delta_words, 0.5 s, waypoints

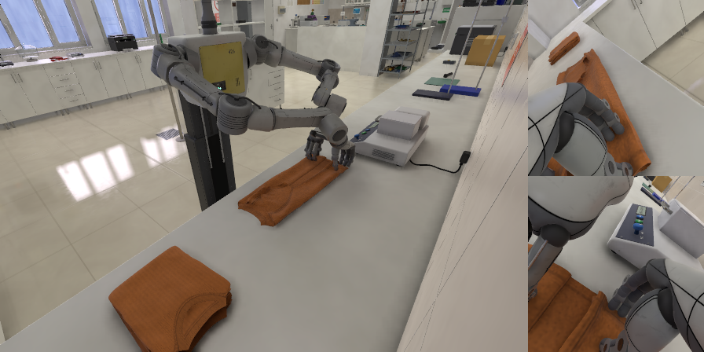R 294 548 897, 2 100 2, 70 -3 71, 37, tips 14 24 134, 24 78 135, 6 77 135, -11 78 131. L 203 548 991, -2 100 -2, 70 3 71, 37, tips 14 -24 134, 25 -77 135, 6 -78 135, -11 -78 132. Base. Camera 571, -2 55 83, 100 4 0

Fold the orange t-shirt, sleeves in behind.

R left 1 down 6 ccw 1 open 2t500498501i501500501m500500500r500500500 L down 5 tipaway 0 open 1t500501500i500500500m500500500r500500500 B500500500
